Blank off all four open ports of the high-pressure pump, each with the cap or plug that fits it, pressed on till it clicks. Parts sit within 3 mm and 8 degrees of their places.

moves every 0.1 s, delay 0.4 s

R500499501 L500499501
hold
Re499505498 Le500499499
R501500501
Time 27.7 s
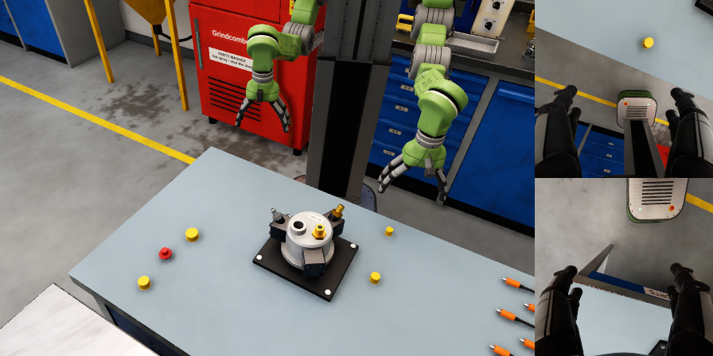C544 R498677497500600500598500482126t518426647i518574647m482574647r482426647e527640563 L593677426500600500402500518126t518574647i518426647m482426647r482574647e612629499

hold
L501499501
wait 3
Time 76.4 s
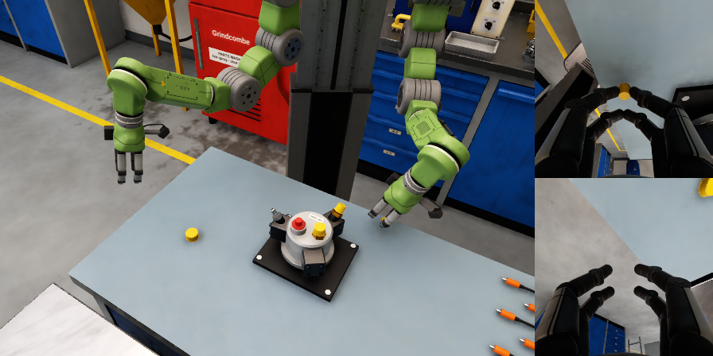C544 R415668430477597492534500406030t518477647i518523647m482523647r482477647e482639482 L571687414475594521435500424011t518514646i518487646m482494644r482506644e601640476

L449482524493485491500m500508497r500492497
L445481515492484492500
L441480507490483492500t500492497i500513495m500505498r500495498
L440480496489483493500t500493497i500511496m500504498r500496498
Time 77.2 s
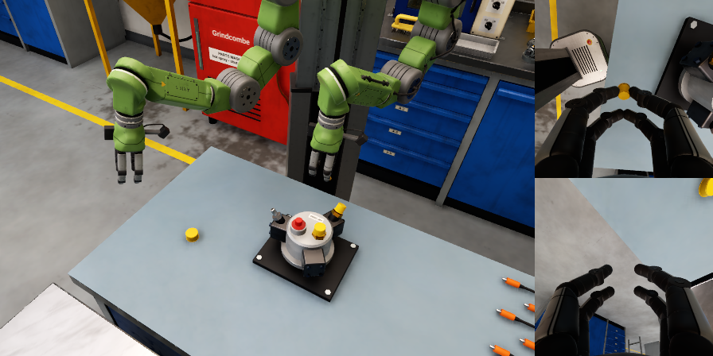C544 R415668430477597492534500406030t518477647i518523647m482523647r482477647e482640482 L533671435497600495470494405011t518513646i518487646m482494644r482506644e588636487

L461487455487486497500e451476474
L470490457491489497500
L478492463494493499500
L488496473496497501500
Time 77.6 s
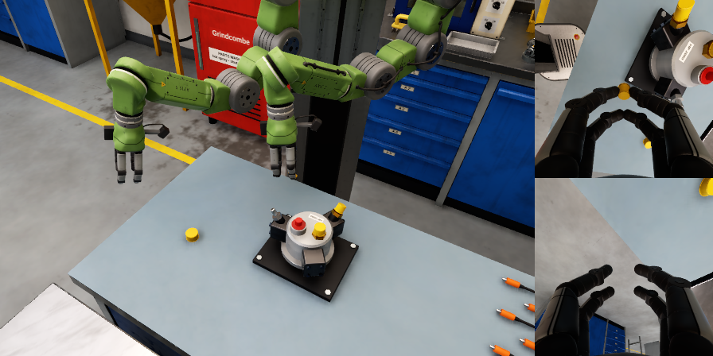C544 R414668430477597492534500406030t518477647i518523647m482523647r482477647e482640482 L510663426511597479492480402011t518513646i518487646m482494644r482506644e566626477

L495499483
L501500492
Lt500491496i500512495m500505498r500495498
Lt500495498i500508497m500501500r500499500
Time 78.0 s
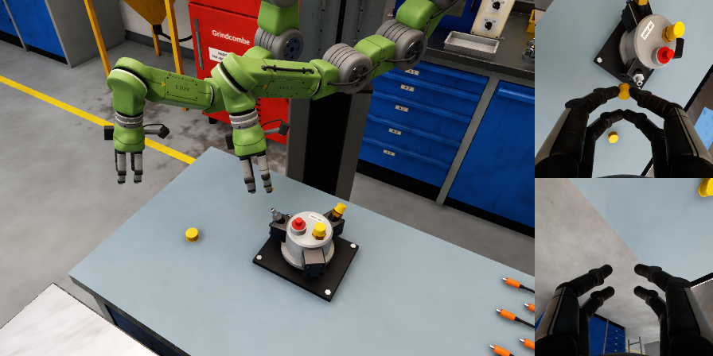C544 R414668430477597492534500406030t518477647i518523647m482523647r482477647e482639482 L496659408521593470506468406011t518513646i518487646m482494644r482506644e548615467

Lt500496498i500506498m500499500r500501500
hold
Lt500495498
Lm500501500r500499500
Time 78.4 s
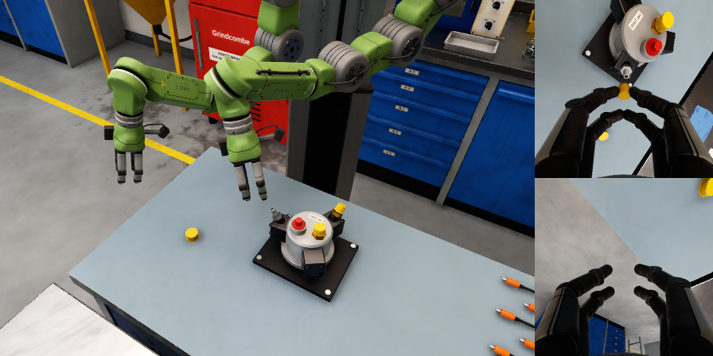C544 R415668430477597492534500406030t518477647i518523647m482523647r482477647e482639482 L494659404520593468507466406011t518513646i518487646m482494644r482506644e546614465

hold
hold
hold
L501499501
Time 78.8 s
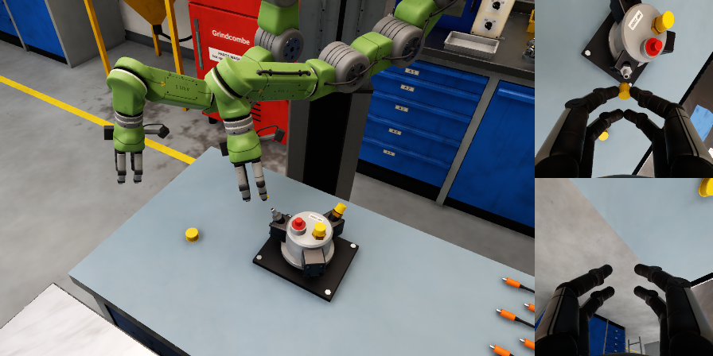C544 R414668430477597492534500406030t518477647i518523647m482523647r482477647e482639482 L494659404519593468507466406012t518514646i518486647m482493644r482507644e547614465

hold
L502499501
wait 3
L504503499
L506506497
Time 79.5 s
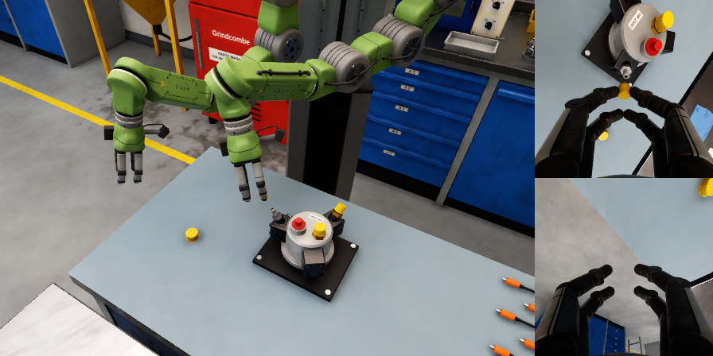C544 R414668430477597492534500406030t518477647i518523647m482523647r482477647e482639482 L494659404519593468507466406012t518514646i518486647m482493644r482507644e547614465

L508510496
L509510495
L509510497
L507508498
L506507499
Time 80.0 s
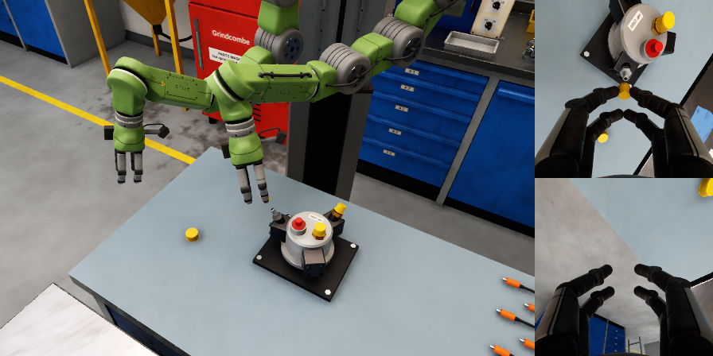C544 R415668430477597492534500406030t518477647i518523647m482523647r482477647e482639482 L495661403520593468507466406012t518514646i518486647m482493644r482507644e547615465

L506506499
L506506499
L505505500
hold
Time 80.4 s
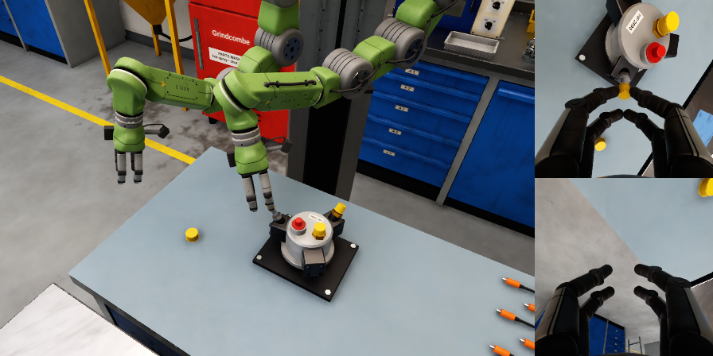C544 R415668430477597492534500406030t518477647i518523647m482523647r482477647e482639482 L498664401519593468507466406012t518514646i518486647m482493644r482507644e549618464

L502500501
hold
hold
Lt500491497i500511496m500505498r500495498
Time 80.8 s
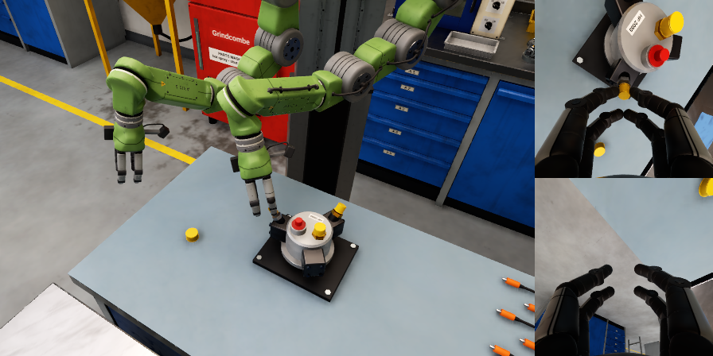C544 R415668430477597492534500406030t518477647i518523647m482523647r482477647e482639482 L500668400520593468507466406012t518514646i518486647m482493644r482507644e551620464

L502500500t500487495i500518493m500511495r500489495
L503502500i500518492m500512494r500488494
L504504500t500487494i500519491m500512494r500488494
L505505500t500486494i500521491m500513494r500487494
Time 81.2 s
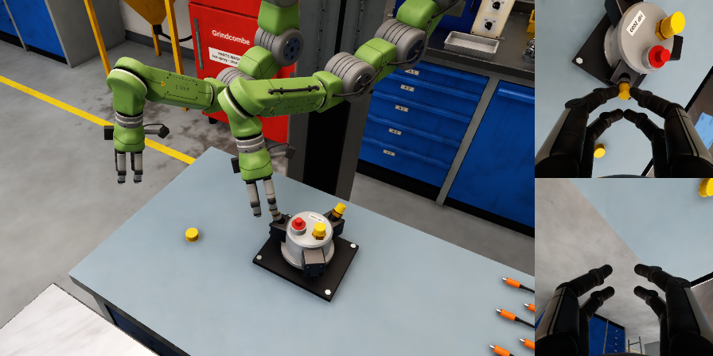C544 R415668430477597492534500406030t518477647i518523647m482523647r482477647e482639482 L500668400519593468507466406012t518514646i518486647m482493644r482507644e551620464

L506506499t500483492i500524489m500517491r500483491
L506507499t500480490i500528486m500520488r500480488
L506507499t500478489i500531483m500524486r500476486
L505507499t500476487i500534480m500527483r500473483
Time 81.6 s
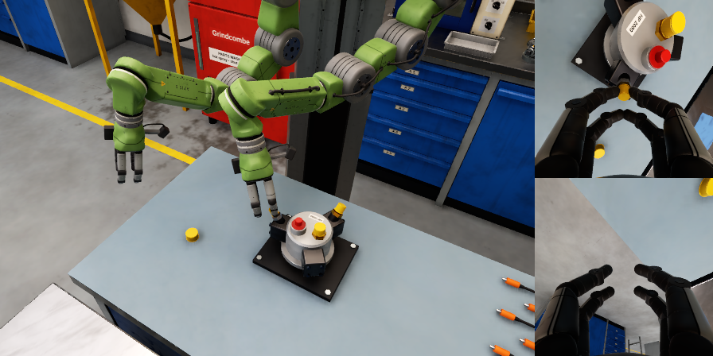C544 R414668431477597492534500406030t518477647i518523647m482523647r482477647e482639482 L500668400519593468507466406010t518513646i518487646m482494644r482506644e551620464

L505506499t500474485i500537477m500529480r500471480
L503503500
L500499501i500537478
L498496502t500475486
L497494503
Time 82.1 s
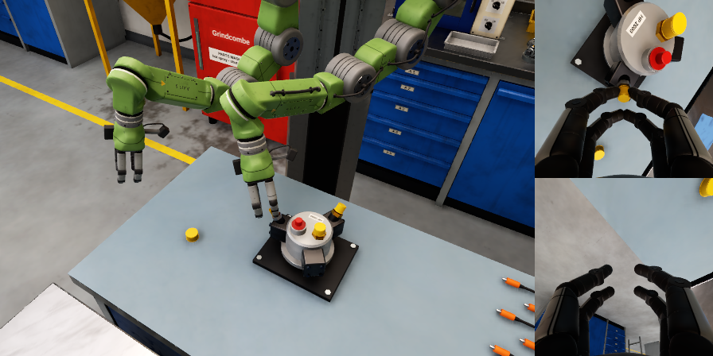C544 R414668431477597492534500406030t518477647i518523647m482523647r482477647e482639482 L501669400519593468507466406008t518512645i518488645m482495643r482505643e552621464

hold
L498495503
hold
hold
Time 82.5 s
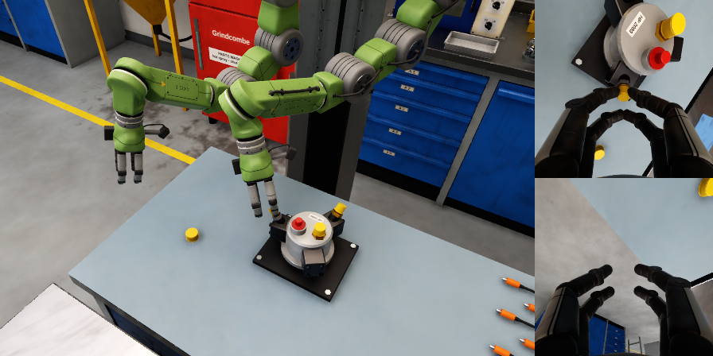C544 R415668430477597492534500406030t518477647i518523647m482523647r482477647e482639482 L501668400520593468507466406008t518511645i518487646m482495643r482505643e551620464

L500497501
L501499501t500480490i500529484m500523486r500477486
L501499501t500493497i500511496m500508496r500492496
Lt500501500i500499500m500499500r500501500
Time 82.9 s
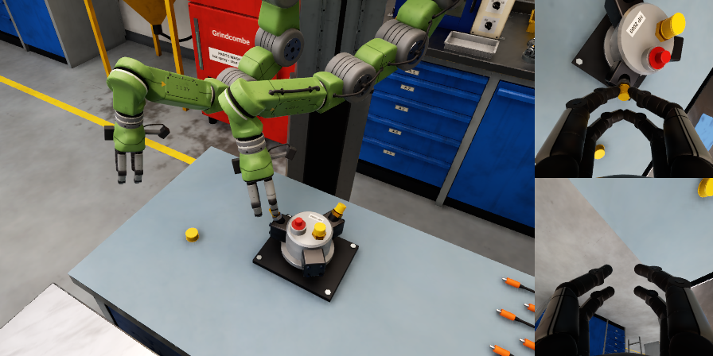C544 R415668430477597492534500406030t518477647i518523647m482523647r482477647e482639482 L501668400520593468507466406008t518512645i518488646m482495643r482505643e551620464

Lt500501500m500499500r500501500
Lt500501500i500499500m500499500r500501500
Lt500501500i500499500m500498500r500502500
Lt500505500i500495500m500493501r500507501
